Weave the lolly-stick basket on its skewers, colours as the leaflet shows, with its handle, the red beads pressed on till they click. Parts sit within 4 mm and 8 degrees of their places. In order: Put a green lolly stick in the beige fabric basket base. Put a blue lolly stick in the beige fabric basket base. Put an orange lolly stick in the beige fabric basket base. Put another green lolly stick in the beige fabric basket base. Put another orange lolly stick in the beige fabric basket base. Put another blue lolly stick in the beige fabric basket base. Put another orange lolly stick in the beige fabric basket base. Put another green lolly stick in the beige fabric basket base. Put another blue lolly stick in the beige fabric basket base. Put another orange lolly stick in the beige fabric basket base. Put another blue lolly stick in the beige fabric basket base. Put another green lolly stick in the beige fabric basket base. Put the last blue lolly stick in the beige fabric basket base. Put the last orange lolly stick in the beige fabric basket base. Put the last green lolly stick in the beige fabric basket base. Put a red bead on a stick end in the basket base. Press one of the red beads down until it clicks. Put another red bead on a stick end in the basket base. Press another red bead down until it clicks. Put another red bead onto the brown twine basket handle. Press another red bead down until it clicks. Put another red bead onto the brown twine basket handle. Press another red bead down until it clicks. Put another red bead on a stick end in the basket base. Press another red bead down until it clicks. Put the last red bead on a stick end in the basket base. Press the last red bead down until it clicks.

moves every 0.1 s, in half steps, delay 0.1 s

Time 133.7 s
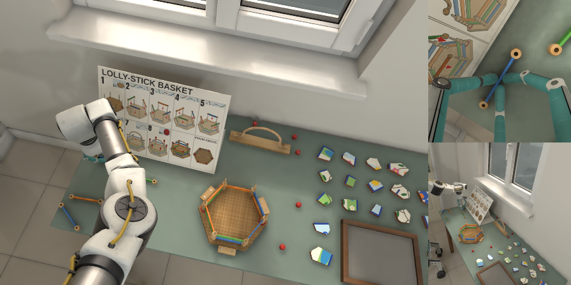C562 R422741358503599512484513402007t500491700i509506699m491506700e466640278

R498502499i496497500m504497500
R498502499i496497500m504496500
Ri496497500m505496500
R498496499t500508497i492495496m508494496
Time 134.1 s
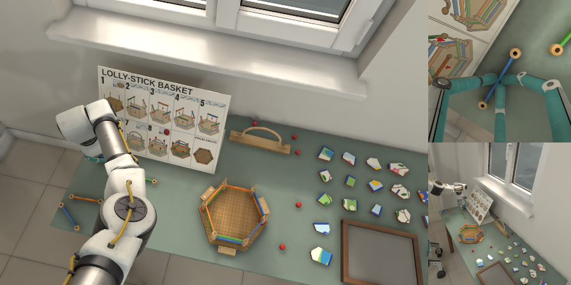C562 R422742358503599513484513402004t500490700i506504700m495504700e466641278

R499480497t500521491i477486487m523486487
R502462494t500531485i465479477m535479477
R510436489t500533484i463478476m538477475
R525418483498500499500t500531485
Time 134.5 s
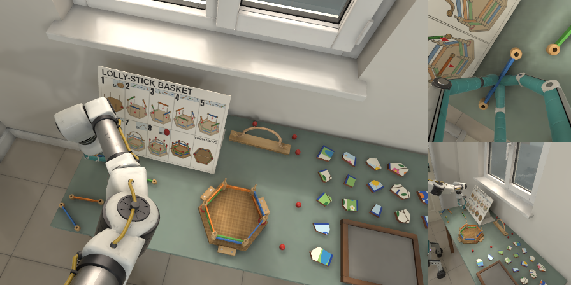C562 R422737358503599513484513402000t500493698i503504699m497503699e470639278

R553410476496500501500m537477476
R580408470
R605418466495500502500
R620428465493502502500
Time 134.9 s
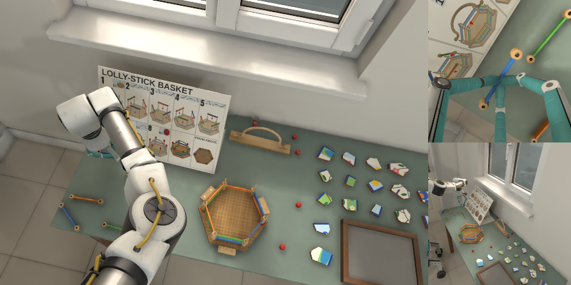C562 R433723354502599512484512402000t500493698i503504699m497504699e485634275

R628442465
R632454467493502502500
R636462468494500500500
R638468467494500500500
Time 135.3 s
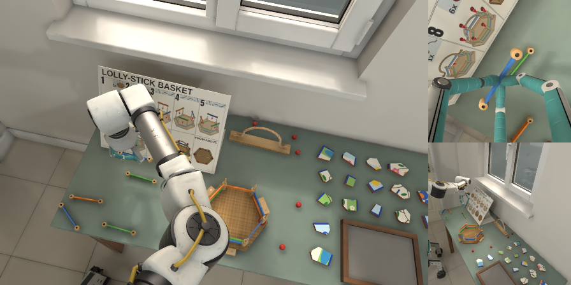C562 R455715348501600508482509402000t500493698i503504699m497504699e501630268

R638474467494500500500
R640478467493502502500
R640482467493502502500
R641484470494502500500
